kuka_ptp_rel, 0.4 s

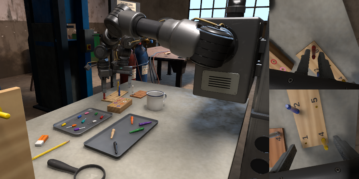R joints 99 4 -121 56 -61 32 47, 653 -101 46, -3 17 -99, 98 18 0, 88. L joints 105 -6 -134 57 -57 37 -154, 646 71 62, 0 0 -100, 74 -67 0, 20. Torso joints 653. Base. Camera -73 897 397, 51 -81 -29, -84 -54 0

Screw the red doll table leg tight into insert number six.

R: PTP_REL {A1 7.67, A2 -0.61, A3 -1.62, A4 0.84, A5 -2.53, A6 6.87, A7 0.58}
L: PTP_REL {A1 6.90, A2 -0.76, A3 -0.60, A4 -0.61, A5 -3.01, A6 7.13, A7 -1.83}
